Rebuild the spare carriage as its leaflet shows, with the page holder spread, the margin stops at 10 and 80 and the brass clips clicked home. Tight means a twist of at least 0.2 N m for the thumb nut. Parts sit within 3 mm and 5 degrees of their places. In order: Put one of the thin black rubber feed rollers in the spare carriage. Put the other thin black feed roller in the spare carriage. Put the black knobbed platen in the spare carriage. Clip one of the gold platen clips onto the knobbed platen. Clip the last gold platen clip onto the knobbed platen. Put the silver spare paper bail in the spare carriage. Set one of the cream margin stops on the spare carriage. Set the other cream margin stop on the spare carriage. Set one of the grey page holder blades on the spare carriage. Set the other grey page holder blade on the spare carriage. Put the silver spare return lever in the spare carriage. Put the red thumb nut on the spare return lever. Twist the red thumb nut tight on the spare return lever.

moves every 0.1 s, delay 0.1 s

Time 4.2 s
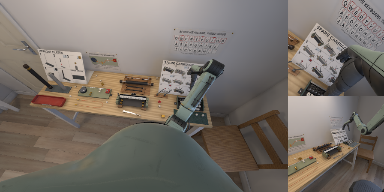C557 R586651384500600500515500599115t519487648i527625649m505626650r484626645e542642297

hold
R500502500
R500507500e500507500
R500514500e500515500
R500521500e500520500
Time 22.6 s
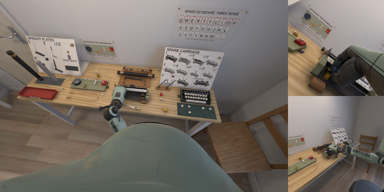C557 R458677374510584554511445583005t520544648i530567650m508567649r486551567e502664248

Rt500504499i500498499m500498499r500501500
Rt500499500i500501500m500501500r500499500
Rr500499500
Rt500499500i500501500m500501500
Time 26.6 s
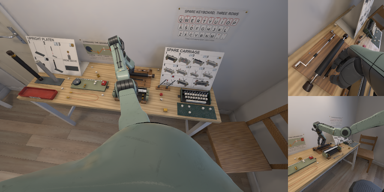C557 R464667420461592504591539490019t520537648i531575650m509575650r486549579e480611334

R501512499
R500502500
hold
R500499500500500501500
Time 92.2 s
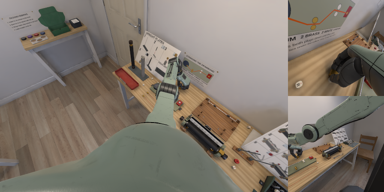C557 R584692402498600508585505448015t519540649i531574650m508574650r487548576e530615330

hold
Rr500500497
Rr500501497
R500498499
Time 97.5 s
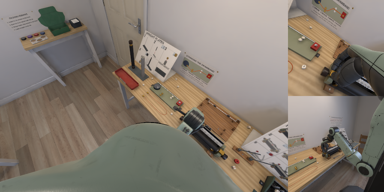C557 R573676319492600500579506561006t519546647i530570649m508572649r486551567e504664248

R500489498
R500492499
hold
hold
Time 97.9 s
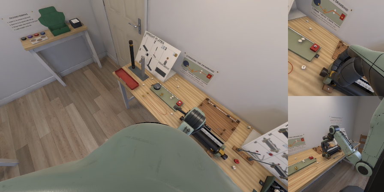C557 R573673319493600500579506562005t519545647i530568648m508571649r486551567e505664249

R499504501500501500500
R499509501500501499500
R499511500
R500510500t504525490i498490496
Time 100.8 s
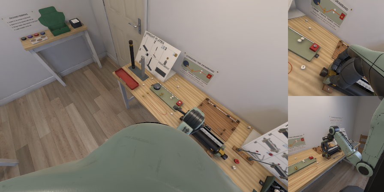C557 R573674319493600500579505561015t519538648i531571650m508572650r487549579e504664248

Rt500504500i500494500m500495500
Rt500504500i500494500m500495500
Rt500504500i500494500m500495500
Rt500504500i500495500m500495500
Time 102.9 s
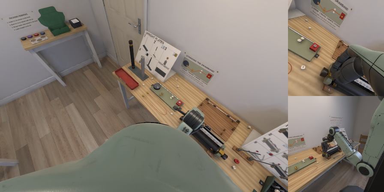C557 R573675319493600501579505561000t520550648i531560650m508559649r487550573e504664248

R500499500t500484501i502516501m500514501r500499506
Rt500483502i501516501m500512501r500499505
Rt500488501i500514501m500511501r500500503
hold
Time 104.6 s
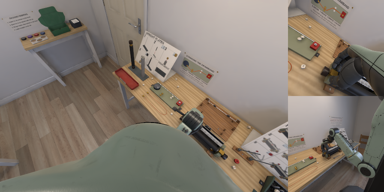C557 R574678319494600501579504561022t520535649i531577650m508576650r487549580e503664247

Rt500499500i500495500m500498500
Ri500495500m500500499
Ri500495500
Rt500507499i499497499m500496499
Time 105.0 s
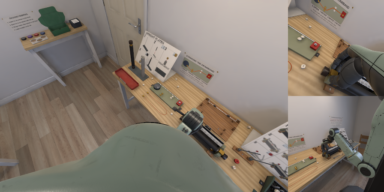C557 R574678319494600501579505561021t520535649i531573650m508575650r487549580e503664247

Rt502519495i498492497m500491497r500500497
R499501499t503529490i497487495m499485495r500500496
Rt503531488i497485494m499483493
Ri498485494r500500497
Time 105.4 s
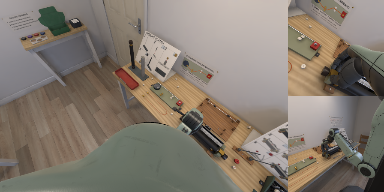C557 R574678319494600501579504561017t519538648i530573650m508575650r487549576e502664247

Rm499482492r500500497
Rt504528489i498484494r500500497
Rr500501497
R499501500r500501497
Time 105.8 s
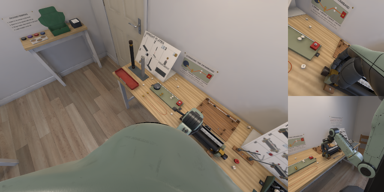C557 R574678319494600501579504561016t519539648i531573650m508575650r487549573e502664247

R499498500
R499495499r500501497
R500495499
hold
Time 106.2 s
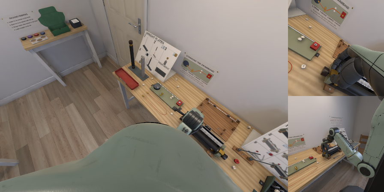C557 R573676319494600500579505561016t519538648i531573650m508574650r487550569e503664247

Rt504529489r500501498
hold
R500499501
R500495500
R500492500
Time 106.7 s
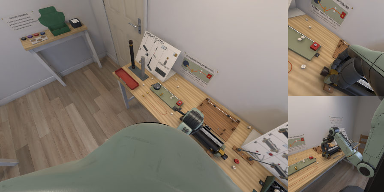C557 R573676319493600500579505561016t520538648i531573650m508574650r487551567e503664247

R500494500
hold
hold
R500503500
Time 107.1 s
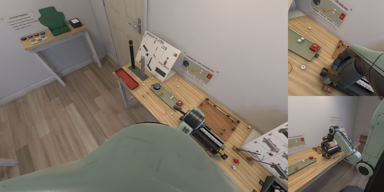C557 R573674319493600500579505561016t520538648i531573650m508574650r487551567e504664248

R499506500
R499508500
R500508500t502522492i498489496m499487494
R500505500t501508498i499496499m500496498
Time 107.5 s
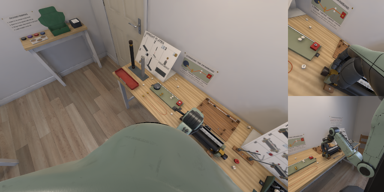C557 R573677319493600500579505561016t520538648i531573650m508574650r487551567e503664247

Rt500499500i500501500m500501500
hold
Rt500499500i500501500
Rm500501500
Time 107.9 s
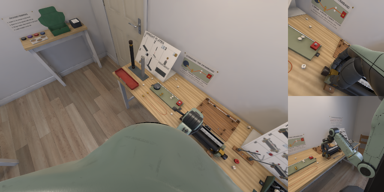C557 R573678319493600500579505561020t519536648i531575650m508576650r487551567e503664247

Rt500497500i500502500m500502500
Rt500496500i500504500m500504500
Rm500504500
Rt500499500i500504500m500502500
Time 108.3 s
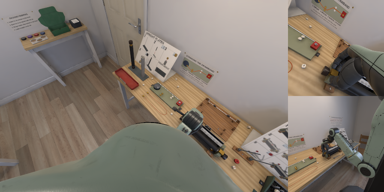C557 R573678319493600500579505561027t519533648i531577650m508579650r487551567e503664247

Ri500503500
hold
Ri500501500
Ri500499500
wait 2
R500494500
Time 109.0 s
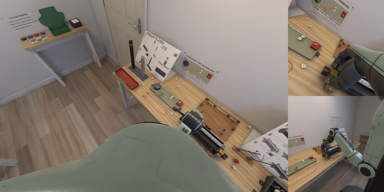C557 R573678319493600500579505561027t519533648i531579650m508579650r487551567e503664247

R501488500t500501500i500499500m500499500r500497513
R501491500t500504500i500496500m500495500
Ri500496500
R500499500t500504500i500496500m500495500r500500503
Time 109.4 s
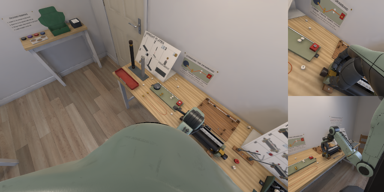C557 R573674319493600500579505561023t519535648i531577650m508577650r487548579e504664248

Rt500503500i500495500m500495500
Rt500503500m500495500
Rt500503500i500495500m500495500
Rt500503500i500495500m500495500
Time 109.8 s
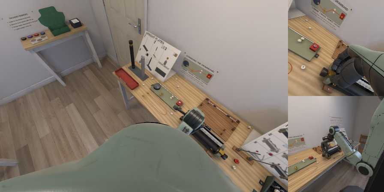C557 R573674319493600500579505561014t520538648i531572650m508571650r487548580e504664248

Rt500503500i500495500m500495500
Rt500504500i500495500m500495500
Rt500504500i500495500m500495500
Rt500504500i500495500
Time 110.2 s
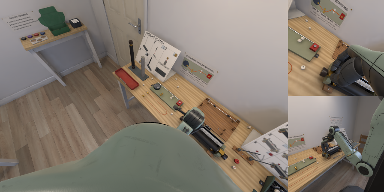C557 R573674319493600500579505561004t520543648i531566650m508565650r487548580e504664248

R500501500t500504501
R500506500t500504501
R500511500t500505500
R499515499t500504498i500499499m500499499
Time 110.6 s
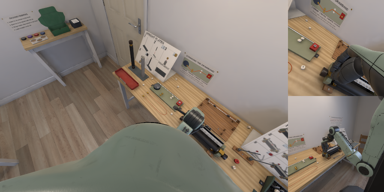C557 R574675319494600501579504561000t520547649i531561650m508561649r487548580e504664248

R499519499t501514495i498493498m499493498r500500498
R498519498t503526489i497488496m499489495r500500496
Rt504534485i496486494m498486493
R498519498r500500496
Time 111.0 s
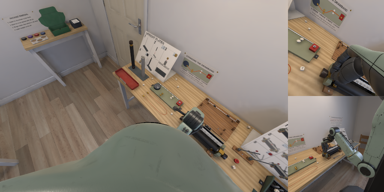C557 R575676320495600503579502561000t520546649i530557649m508556648r487548577e504664248

Rr500500497
R498518498497499502500m497491495r500500497
R498513498r500501497
R498508498
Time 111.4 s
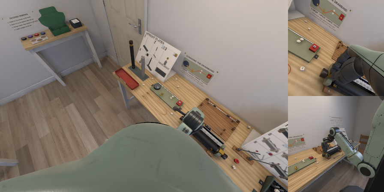C557 R575675320495600503579502561000t519546649i530558649m509555647r487548573e504664248

R498502498r500501497
R498497498m497491495r500500497
R499496499t502521491i499495497m498497497r500499500
Rt500500498i501510501m499513502r500499506
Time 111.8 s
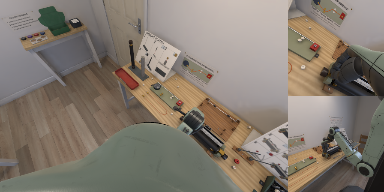C557 R573675319493600501579505561000t520548649i530557649m509555648r487549570e504664248

Rt499485500i501521501m500522503r500500509
Rt499483501i501516501m500517502r500500508
Ri500514501m500514501
Rt500495500i500506500
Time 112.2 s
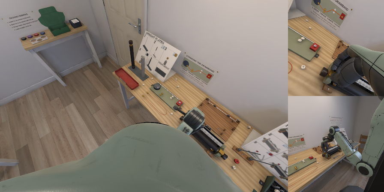C557 R573674319493600500579505561021t519535649i531575650m509575650r487549579e504664248

Rt500499500
hold
hold
R500501500
R500508500
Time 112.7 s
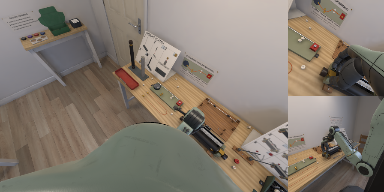C557 R573674319493600500579505561028t519533649i531580650m509580650r487548579e504664248

R500513500
R500510500
hold
hold
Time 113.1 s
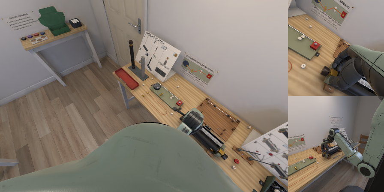C557 R574678319493600501579505561028t519533649i531580650m508579650r487548579e503664247

Rt500503500i500499500m500498500
Rt500506500i500496500m500495500
hold
R499502500t500505500i500496500m500495500
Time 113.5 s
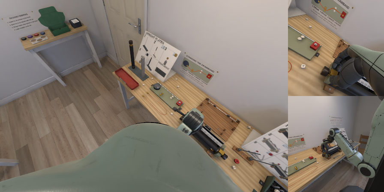C557 R574678319494600501579505561022t519536649i531577650m508576650r487548579e503664247

Rt500499500i500496500m500499500
Ri500496500
Ri500496500
Rt501508498i499499499m500496498
Rt502521494i499494497m499491496r500500497
Rt503531489i498488496m499486494r500500496
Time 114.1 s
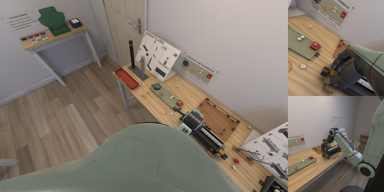C557 R574678319494600501579505561019t519536649i531574650m509575650r487548579e503664247

Rt504532488i498487496m499484494
Ri498487496m499483493r500500497
Rr500500497
Rr500500497
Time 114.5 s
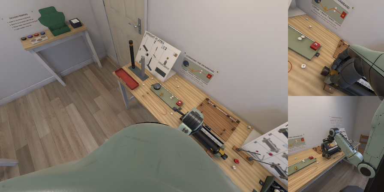C557 R574678319494600501579504561017t519538648i531573649m509575650r487548575e503664247

Rr500501497
Rr500501497
R500498500
R500495500r500501497
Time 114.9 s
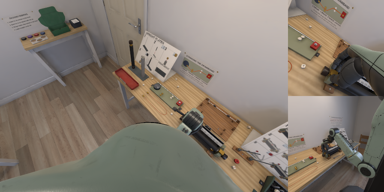C557 R574678319494600501579505561017t519539648i531573649m509575650r487549571e503664247

R500494500
hold
Ri498489496r500502498
hold
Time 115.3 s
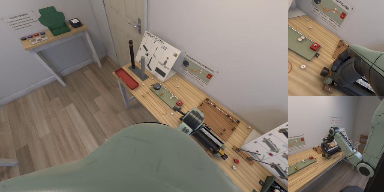C557 R574676319494600501579505561004t520547646i530567648m508571649r487551568e503664248

Ri499492497
Rt502514494i499497498m499492496r500499503
Rt500498500i500506501m500502499r500497508
Rt500487502i501512502m500508501r500498507
Rt500484503i501513503m500509502r500497508
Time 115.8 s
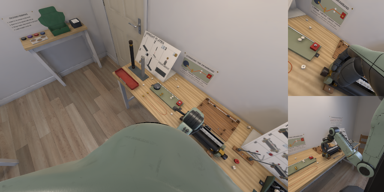C557 R574676319493600500579505561009t520545646i530572648m508573648r487549574e504664248

Ri501510502m500508502r500499506
Rt500494501i500503501m500503501
Rt500499500
Ri500499500
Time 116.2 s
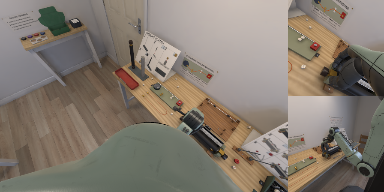C557 R574676319493600500579505561030t520532649i531580650m508581650r487548579e504664248

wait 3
R500491500
R500482500500500499500
R499477500500500496500
R498478500500500494500
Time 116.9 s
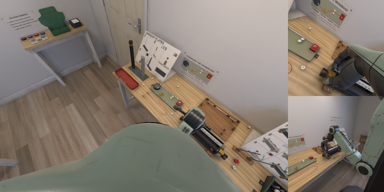C557 R574671319495600501579504561030t520532649i531580650m508581650r487548579e506664250

R498486500500500496500
hold
hold
hold
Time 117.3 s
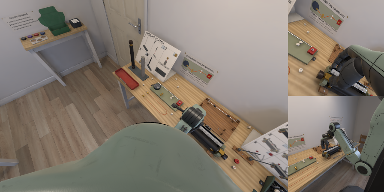C557 R573666319500600501579500561030t520532649i531580650m508581650r487548579e506664250

Rm500500499
Rt500495501i500507502m499495497
Rt499482503i497522503m498481483
Rt499468501i496535501m499475464
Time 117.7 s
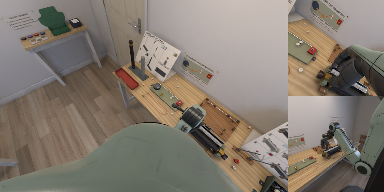C557 R573666319500600500579500561036t519526650i530588652m507574645r487548579e506664250

Rt500464498i493533497m500478451
Rt501471496i494524495m502490459
Ri493512496m501497480
Rm501499493
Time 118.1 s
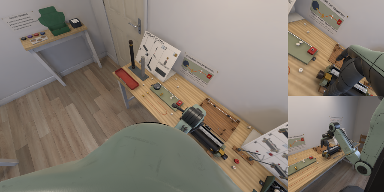C557 R573666319500600500579500561081t520488648i522624649m508552594r487548579e506664250

Rm500500496
R503500501t500501500i499493501m500501496
R516503505t500505501i500489502
R531508509502499501500t500508501i500487501
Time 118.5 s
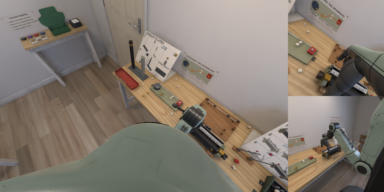C557 R577667320500600500579500561078t520489648i520618650m508553590r487548579e508664252

R541511511503499502500t500510501i500489500
R545511512503500502500t500511500i500489500
R546510513503500502500t500511500i500490498
R545511513503500502500t500511500i500489493
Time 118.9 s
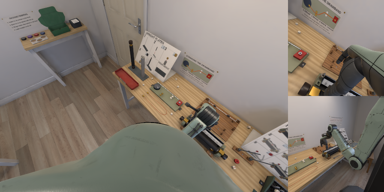C557 R595671325495600504578501562057t520502649i520604650m508553590r487548579e519662259

R546511513504500501500t500509499i501490487
R546511513504500501500t500510493i502491483
R546511513503500501500t500511485i502491487
R546511513503500501500t502511481i502491493
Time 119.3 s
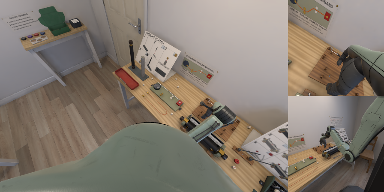C557 R616677331492599509578501563037t520516642i522590632m508553590r487548579e533658265

R546511513504499501500t501508486i501490498
R546511513504500501500t501508493i501489500
R546511513503500501500t500509498i501490500
R545511513503500501500t501509500i501496501
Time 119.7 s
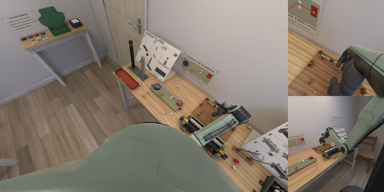C557 R636682337488598513577501564019t522527629i523577630m508553590r487548579e549650270

R541510511503500501500i500496500
R533508509503500500500t500507500i500498500
R518504505t500506500i500499500
R505501501t500501498i501495498m500500499r500500499
